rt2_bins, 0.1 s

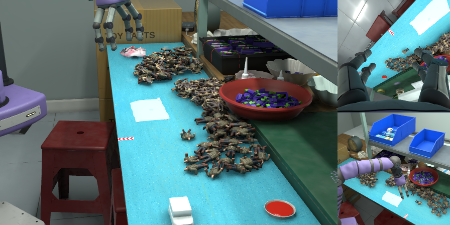R 540 129 241, 17 4 -98, -6 100 3, 95, tips 18 -57 147, 18 54 147, -18 54 147, -18 -54 147. Camera 1330 -745 520, -54 75 -38, 81 59 1

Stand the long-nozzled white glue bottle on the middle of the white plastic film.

0 131 147 124 130 118 133 95 128 131 128 128 126 128 128 126 128 128 130 128
